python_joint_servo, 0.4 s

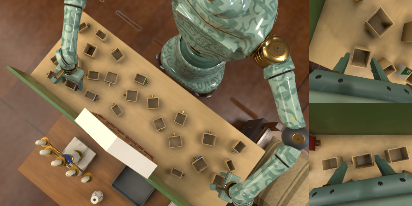R joints 94 54 -99 81 98 -59 31, 639 -357 55, 40 11 -91, 25 -97 0, 78. L joints 101 58 -108 65 132 -84 -47, 569 453 63, 4 -17 -98, -97 -26 0, 59. Torso joints 255. Base. Camera 569 84 1335, -8 -6 -100, -62 79 0
right.servo_j([1.638, 0.949, -1.722, 1.406, 1.704, -1.032, 0.541])
right.gripper.move(0.078)
left.servo_j([1.766, 1.006, -1.876, 1.135, 2.302, -1.466, -0.829])
left.gripper.move(0.059)
torso.move(0.255)
base.move(0.000, 0.000, 0.000)

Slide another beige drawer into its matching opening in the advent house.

right.servo_j([1.680, 0.975, -1.708, 1.446, 1.736, -1.097, 0.563])
left.servo_j([1.793, 1.017, -1.869, 1.146, 2.313, -1.508, -0.806])
